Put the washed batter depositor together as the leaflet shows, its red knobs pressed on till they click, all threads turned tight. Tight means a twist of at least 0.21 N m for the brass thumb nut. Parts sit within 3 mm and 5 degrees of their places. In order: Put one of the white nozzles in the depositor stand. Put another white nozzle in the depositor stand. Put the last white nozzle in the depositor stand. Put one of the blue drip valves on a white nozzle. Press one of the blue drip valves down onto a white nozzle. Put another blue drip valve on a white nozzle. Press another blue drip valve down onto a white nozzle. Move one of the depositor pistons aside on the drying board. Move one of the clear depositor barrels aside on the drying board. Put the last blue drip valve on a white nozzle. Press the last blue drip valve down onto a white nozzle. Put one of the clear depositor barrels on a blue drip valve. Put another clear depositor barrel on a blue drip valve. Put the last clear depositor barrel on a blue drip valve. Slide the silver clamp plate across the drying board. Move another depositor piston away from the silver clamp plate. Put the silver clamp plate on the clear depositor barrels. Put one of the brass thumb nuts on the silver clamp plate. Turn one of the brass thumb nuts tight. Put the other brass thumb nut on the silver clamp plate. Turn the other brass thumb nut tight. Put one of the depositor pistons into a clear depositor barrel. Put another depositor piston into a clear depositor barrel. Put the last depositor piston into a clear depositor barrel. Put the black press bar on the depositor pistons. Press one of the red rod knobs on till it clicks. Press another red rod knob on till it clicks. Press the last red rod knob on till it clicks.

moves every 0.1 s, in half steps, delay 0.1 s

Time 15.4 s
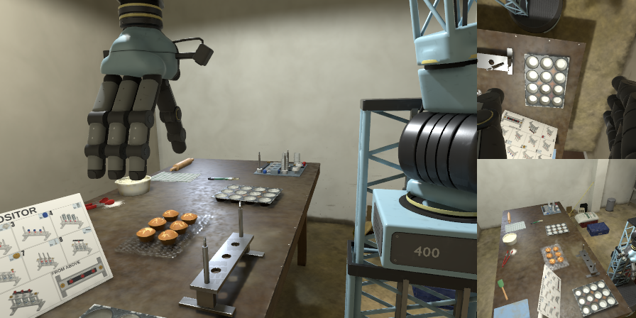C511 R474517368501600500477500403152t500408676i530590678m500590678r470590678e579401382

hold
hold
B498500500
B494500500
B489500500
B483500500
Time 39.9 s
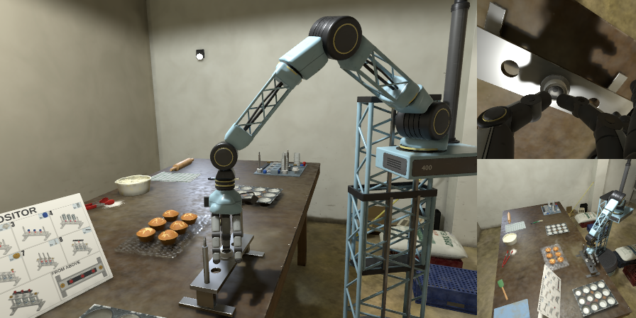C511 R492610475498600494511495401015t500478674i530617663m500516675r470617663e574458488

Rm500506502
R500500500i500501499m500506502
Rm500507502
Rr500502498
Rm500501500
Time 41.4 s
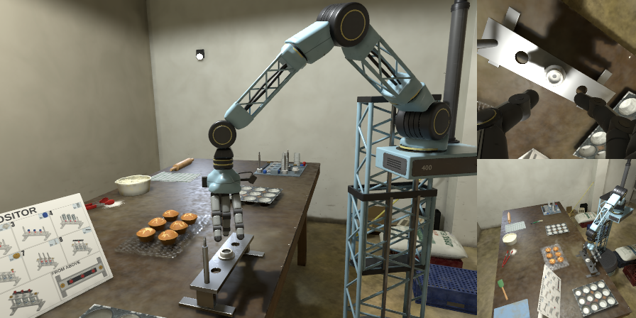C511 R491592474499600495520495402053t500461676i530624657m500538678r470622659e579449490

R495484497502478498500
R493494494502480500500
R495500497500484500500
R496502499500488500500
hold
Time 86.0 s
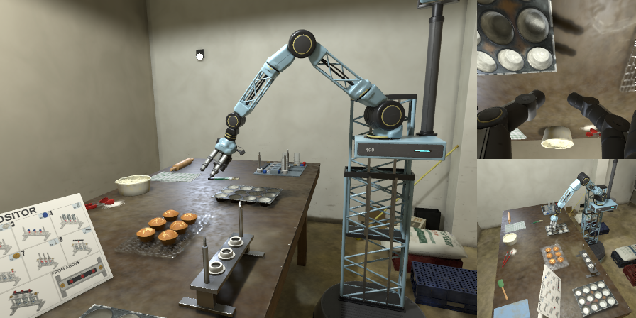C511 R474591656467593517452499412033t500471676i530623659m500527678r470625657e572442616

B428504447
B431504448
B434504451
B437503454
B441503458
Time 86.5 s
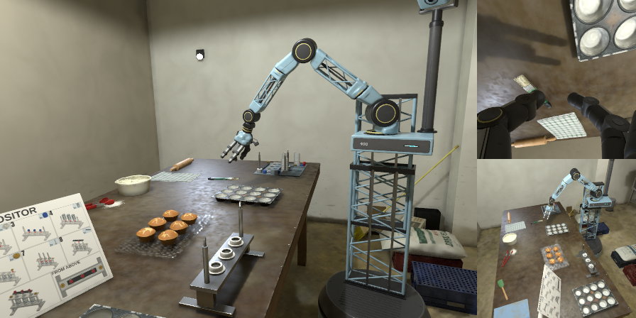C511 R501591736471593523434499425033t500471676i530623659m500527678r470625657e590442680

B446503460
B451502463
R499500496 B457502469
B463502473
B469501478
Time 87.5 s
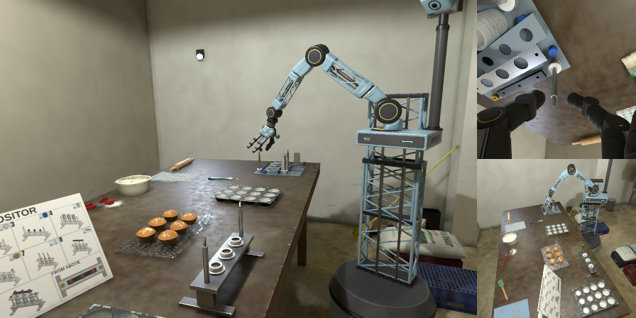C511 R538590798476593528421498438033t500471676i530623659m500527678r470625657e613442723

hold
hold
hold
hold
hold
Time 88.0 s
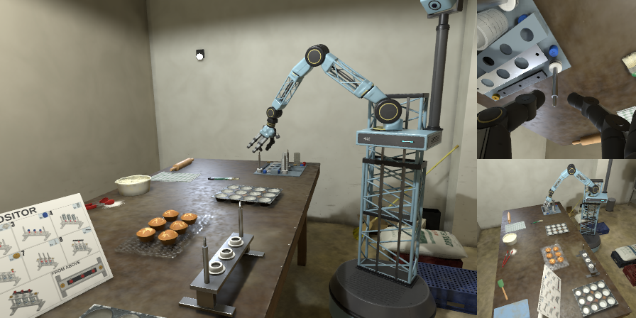C511 R538590798476593528421499438033t500471676i530623659m500527678r470625657e613442723

R502520502497502497500 B500500500
R501544504491506494500
R500570508486510489500
R502584511483512486500
R502586509482512488500
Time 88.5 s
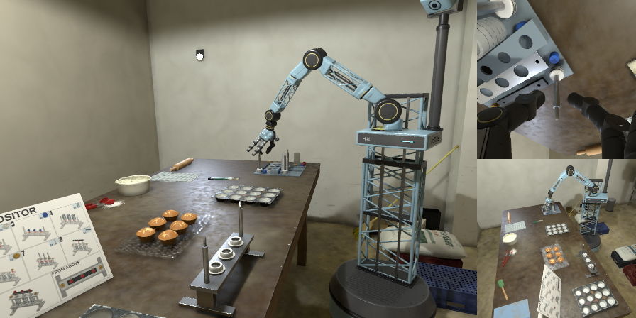C511 R539599799481595524419499442033t500471676i530623659m500527678r470625657e609449727

R502580509486510491500
R501562504491506494500
R502544500
R500522500
hold
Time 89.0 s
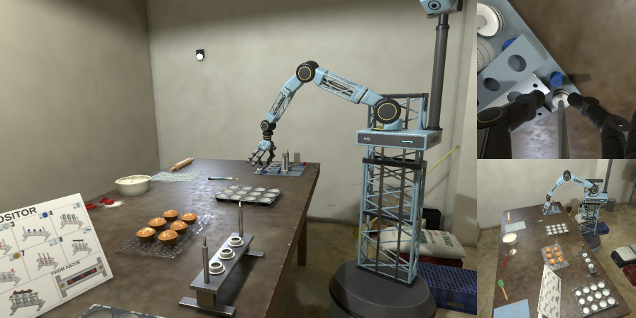C511 R539618801491599514415500448033t500471676i530623659m500527678r470625657e601464735

R500498500
hold
hold
hold
R500514500
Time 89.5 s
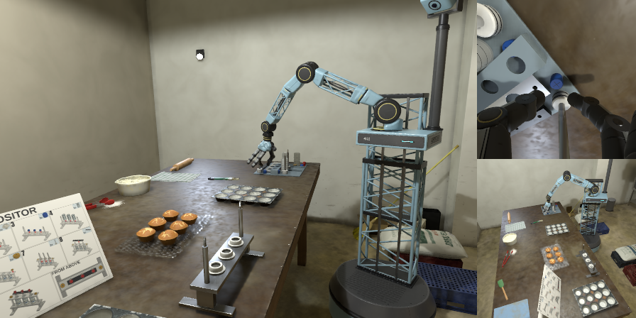C511 R539619801490598514415499448033t500471676i530623659m500527678r470625657e601465735

R500528500
R500540502498500500500
R500542502
R502536500
R500526500
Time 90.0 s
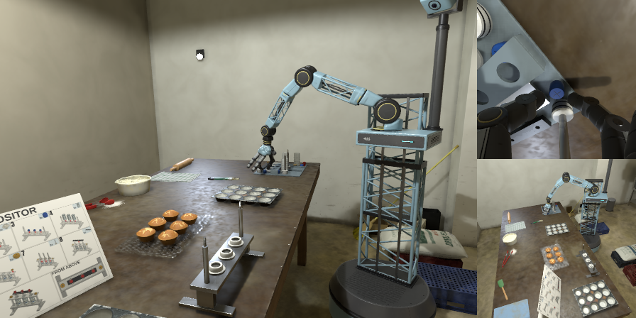C511 R539627801491599514415499448033t500471676i530623659m500527678r470625657e600470738

R500514500
hold
hold
R500500498t500501500i500502498m500499500
R500498498t500504500m500496500
Rt500508500m500492500
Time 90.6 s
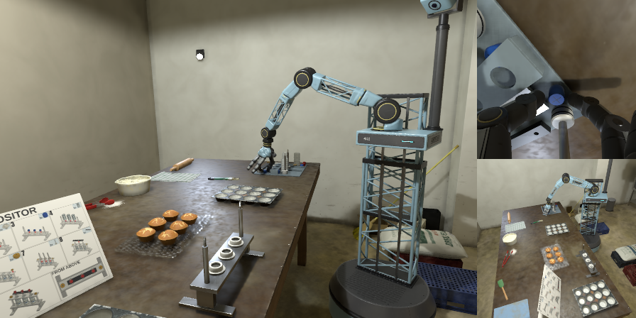C511 R539630801491599514415499448032t500471675i530622659m500527678r470625657e599473738

Rt500504500m500496500
Rt500504500m500496500
Rt500502499i500502498m500495498r500499501
Rt500509497i500499501m500484494r500494505
Rt500516494i500496504m500474489r500493506
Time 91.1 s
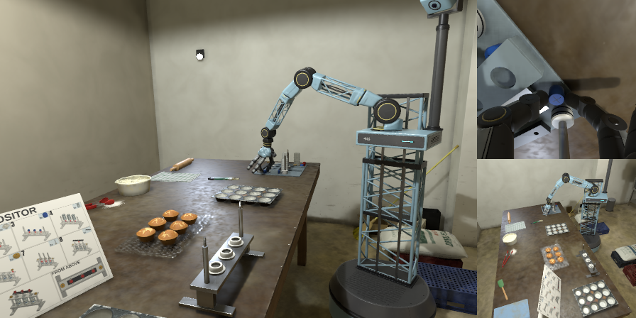C511 R539629801491599514415499448022t500476675i530621660m500521678r470624657e599472738

Rt500518493i500493506m500473488r500492506
Rt500518493i500492506r500492506
Rt500518493i500492506m500473488r500492506
R500496500i500493505r500492505
R500484500i500494504r500492505
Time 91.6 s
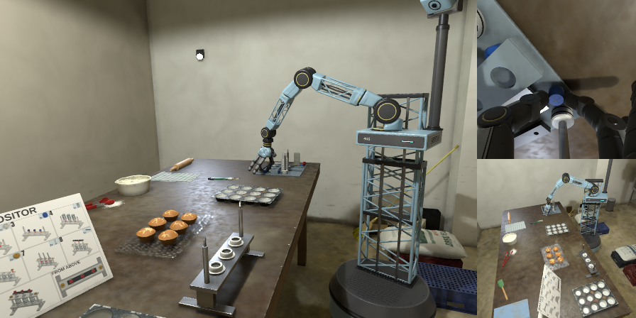C511 R539629801491599514415499448019t500477675i530611668m500520677r470612667e599473738

R502466500r500492505e503480484
R502444500500502500500i500497502r500492505e509464477
R501428496500504500500i500497502r500492504e515452477
R499414496500506500500i500498501r500493503
R501406494500506498500
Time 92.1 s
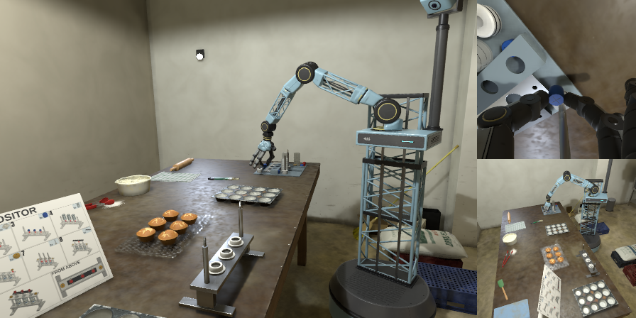C511 R539616801490599514414499450019t500477675i530605672m500520677r470599674e601465735

R501402494500508498500r500497502
R501406494500508500500i500498501r500498501
R501418494500508500500
R500430498500506500500
R499448496498504498500i500497501
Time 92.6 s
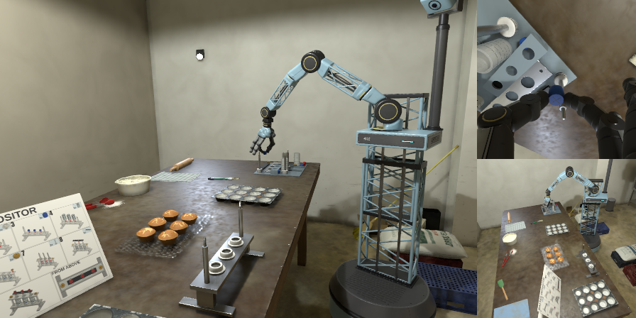C511 R540592800491598515410499456019t500477675i530603673m500520677r470595676e608450727

R498464498
R500480500500502500500i500497501
Ri500496502
hold
Ri500496502
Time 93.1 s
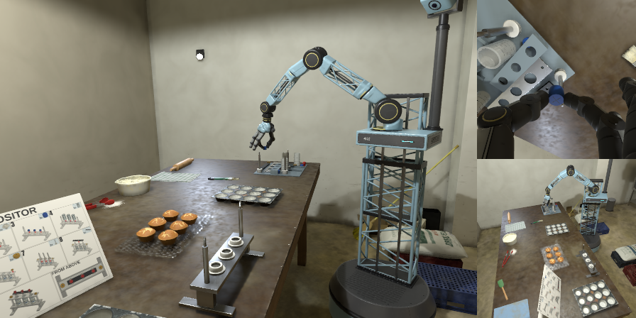C511 R539586799492599515410499457019t500477675i530598675m500520677r470595676e610446724

hold
B504500503
B510500508
B517500513
B524500518
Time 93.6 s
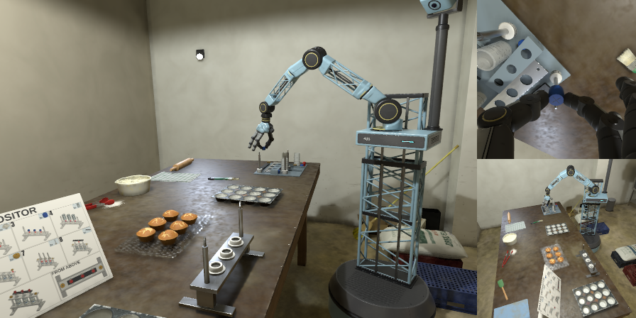C511 R536586794491599514410499456019t500477675i530595676m500520677r470595676e608446722

B531501523
R499500496 B538501528
B544501532
B550501537
B555502543
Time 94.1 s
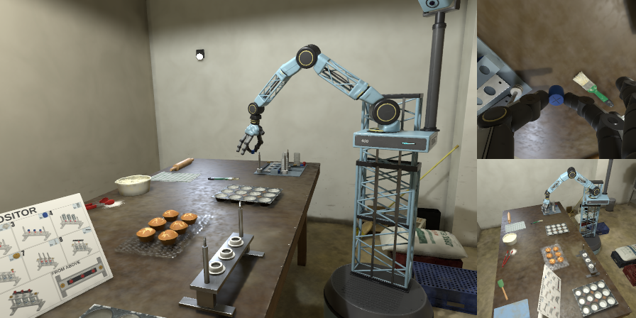C511 R515586760490599514416499447019t500477675i530595676m500520677r470595676e596446698

B559502547
B563503550
R500498498 B567503552
B570503554
B572504556
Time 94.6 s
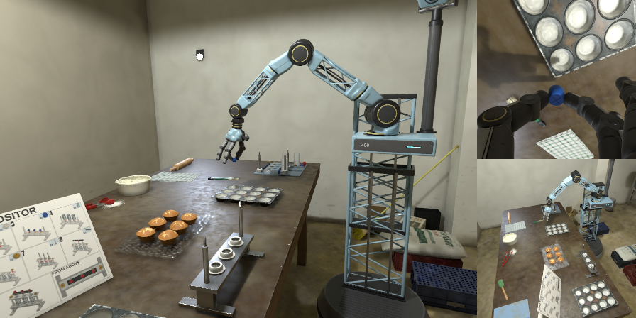C511 R487586697488599512427499432019t500477675i530595676m500520677r470595676e578446652

B573504558
B573504557
B573504556
B573504557
B572504555
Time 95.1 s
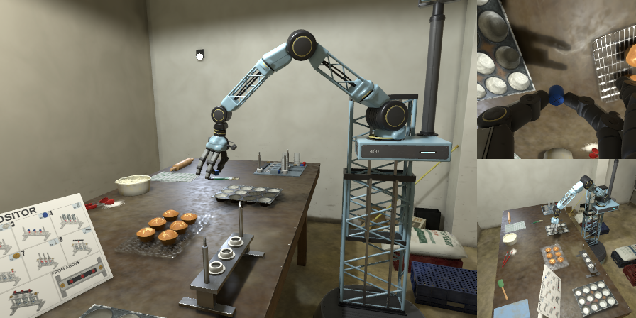C511 R469586617486599509443499418019t500477675i530595676m500520677r470595676e568446593

B569504553
B565504550
B562503547
R502500502 B558503544
B553503541
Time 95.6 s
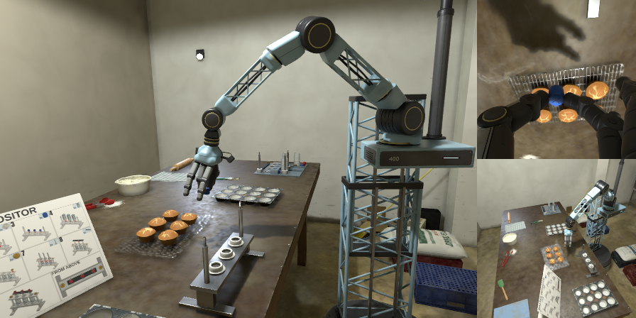C511 R468586544484599506460499409019t500477675i530595676m500520677r470595676e570446538

B547502537
B542502530
R499498504 B536501526
B529501521
R499500504 B522501516
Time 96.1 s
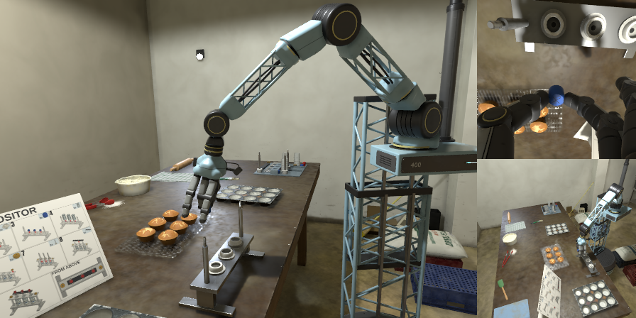C511 R475586496483599504472499404019t500477675i530595676m500520677r470595676e578446501

R501500506 B514501511
B507501505
R499498504
hold
hold
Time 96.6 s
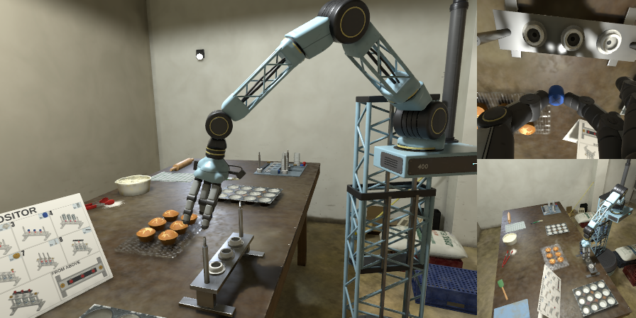C511 R477586487483599504474499403019t500477675i530595676m500520677r470595676e580446492

R502502498m500474489 B500500500
R512512490500502500500
R525526479500504500500
R540540464500504500500
R550550455500506500500
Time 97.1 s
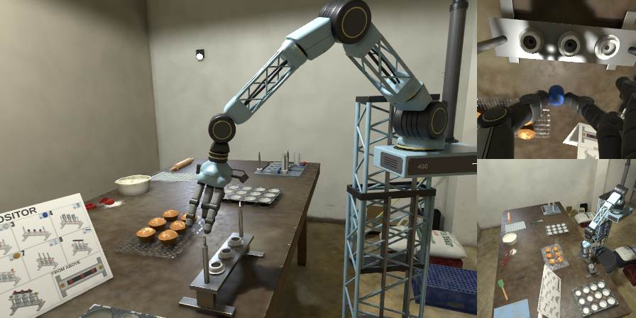C511 R482591483484599504472499404019t500477675i530595676m500520677r470595676e581447488

R552554456500506500500
R547552461500506500500
R530544476
R512536490
R502520498500500500500
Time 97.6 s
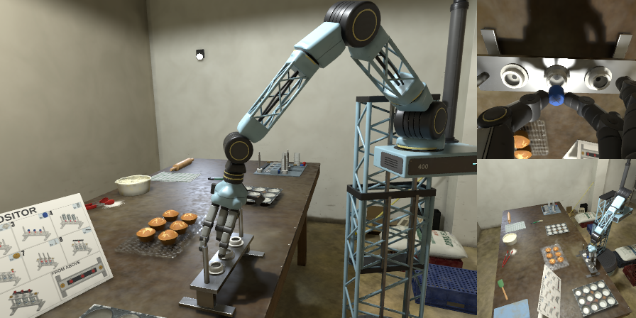C511 R492604475484599505468499405019t500477675i530595676m500520677r470595676e583451481

hold
R502498498
hold
R500502500
R500512500498500498500
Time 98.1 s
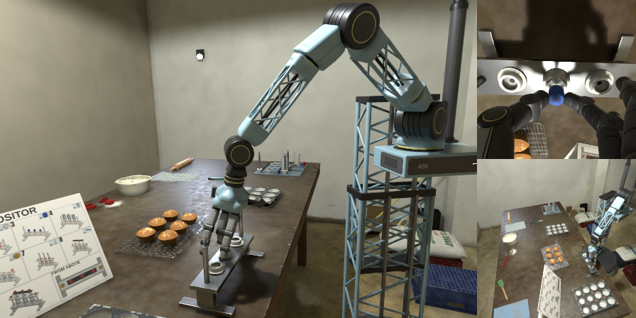C511 R492604475484599505468499405019t500477675i530595676m500520677r470595676e583452480

R500522500495500495500
R500526500
R500524502
hold
R502504500
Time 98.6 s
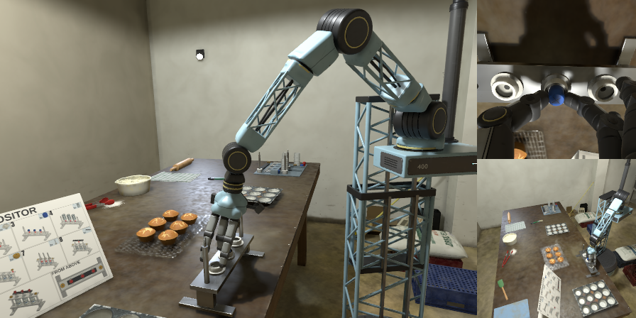C511 R492610475486599503468498405019t500478675i530595676m500520677r470595676e579455482

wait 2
Rt500513495m500480492
R502502500t500505499m500493498
Rt500499500m500500501
Rm500501500
Rt500499500
R500500498t500499500m500500499
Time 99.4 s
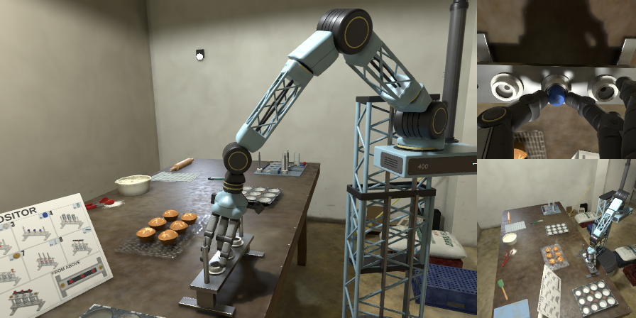C511 R492610475486599502468498405023t500476675i530595676m500522678r470595676e579455482

Rt500497500m500502500
Rt500493500i500510495m500507500r500510495
Rt500492500i500517491r500519489
Rt500495500i500521487r500520488
Rt500498500i500518487r500518488
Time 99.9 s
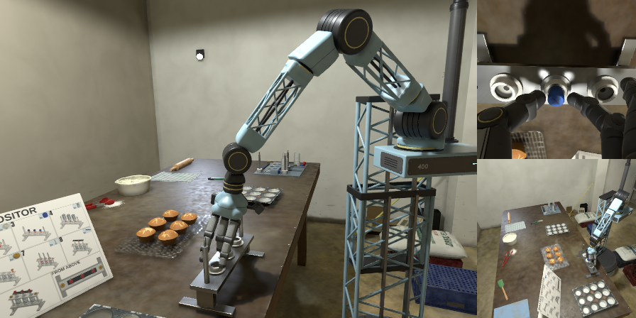C511 R492610474486599503468498405034t500470675i530604672m500528678r470604672e579455482

Ri500510492r500511492
R500498502i500508494r500507494
Rr500504496
R502494500i500503497
R502482500
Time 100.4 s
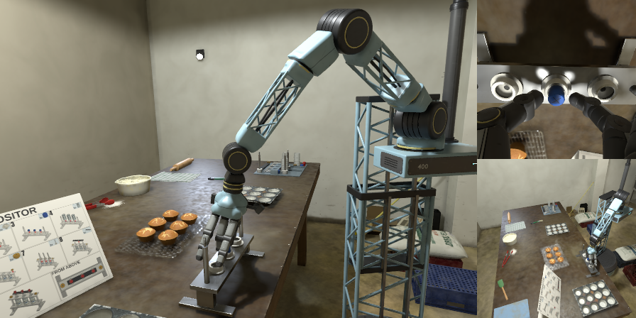C511 R492610475486599503468498405038t500468675i530624658m500529678r470623658e579455482

R502470500500500498500i500502498r500501499
R502470509499500494500i500504496
R503480517498498489500
R503490525497500485500
R504498528497500483500i500503497
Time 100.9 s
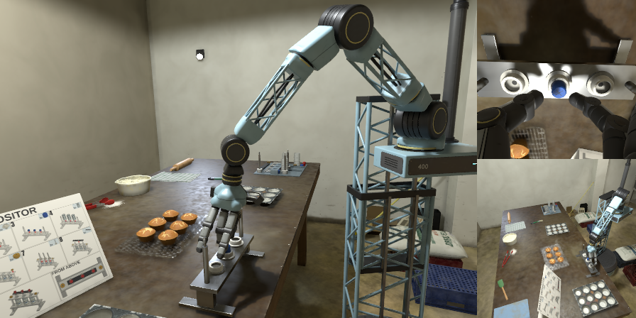C511 R493604476490599502468499405038t500468675i530622660m500529678r470624657e580451485

R504504521497500487500
R503510515498500491500
R502518509499500494500i500503497
R502524502
R500526500
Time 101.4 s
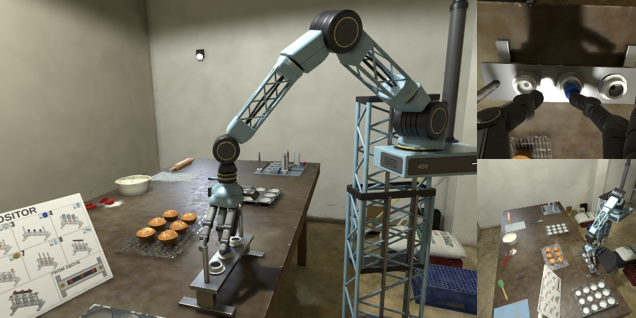C511 R494606481500600500468500405038t500468675i530621661m500529677r470624657e575454491

R502530502i500503497m500501502
R502524502m500502502
Ri500503497m500503503
Ri500503497m500504504
Ri500503497m500505504
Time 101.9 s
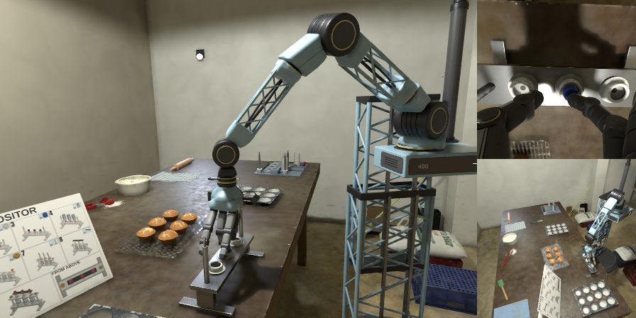C511 R494608480500600499468499405035t500468675i530619662m500527675r470624657e573455491

R501514504t500501501i500507494m500504504
R501502504t500499500m500504502
R499484504t500510497i500505496m500488497r500498502e511494488
R494460507t500525491i500498501m500465486r500496504e518482494
R487436512502502500500t500536484i500493506m500450472r500493506e520470504
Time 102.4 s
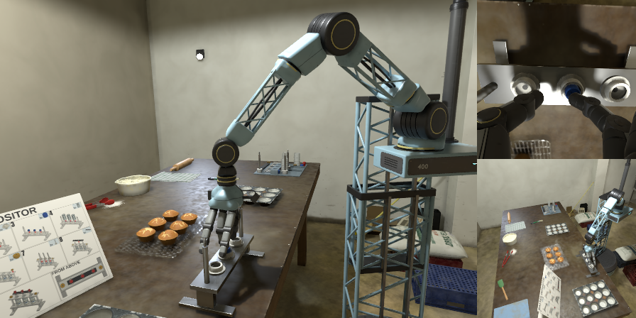C511 R494607481501600499468499405034t500470675i530623658m500526677r470624657e574454491

R479424522500504500500t500493503i500503497m500513505r500502499e517468514
R471422531500506500500m500525511
R471432529t500485505i500504496
R475442523500504500500i500505496m500511503
R482458519t500497501i500503497
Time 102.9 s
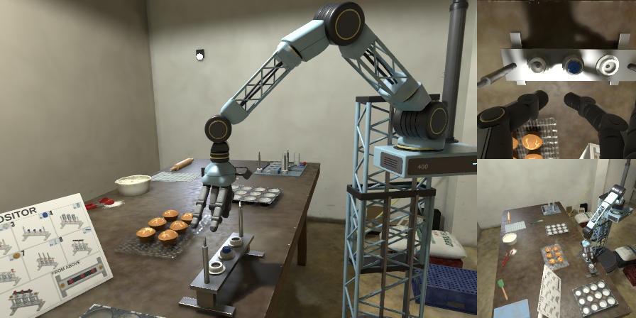C511 R488588487500600499465499406027t500474675i530621660m500524678r470624658e578447495

R487470514i500503497m500501500
R495484505r500502498
R498494502
R500500500
hold
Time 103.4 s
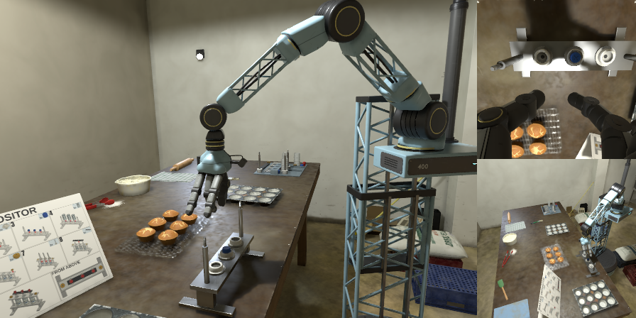C511 R485581490500600499464499407034t500471676i530624657m500527678r470623658e579445497

hold
B497500496
B491500489
B484500481
B477500474
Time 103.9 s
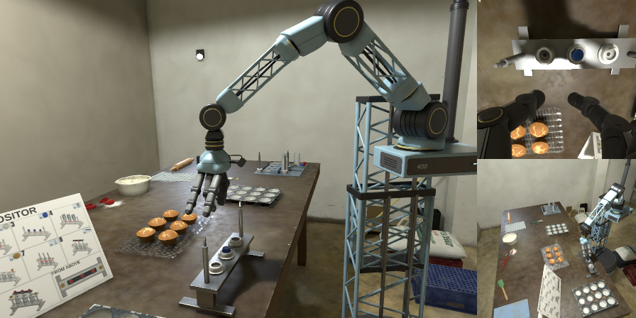C511 R484582493500600500463500407034t500471676i530625657m500527678r470623659e578445500

B471501467
R500500502 B465501460
R499500506500502500500 B459502454
B454502448
R501498504 B449503441
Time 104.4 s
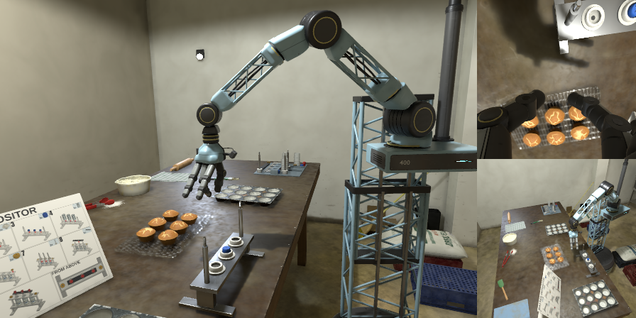C511 R476582535500600500450500413034t500471676i530625657m500527678r470623659e570445528

B445503436
B441504432
R502498502 B437504429
B435504426
B433505423
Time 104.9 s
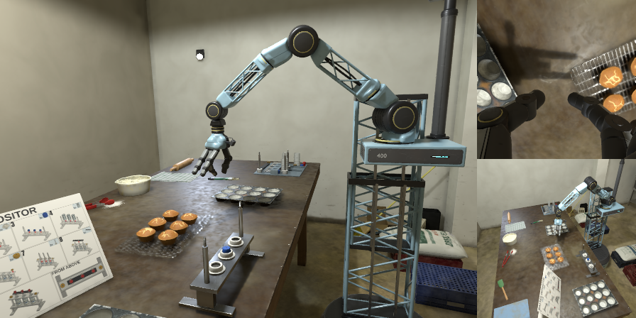C511 R477582612500600500431500428034t500471676i530625657m500527678r470623659e567445582

B432505420
B431505421
B431505422
B432505421
B434505423
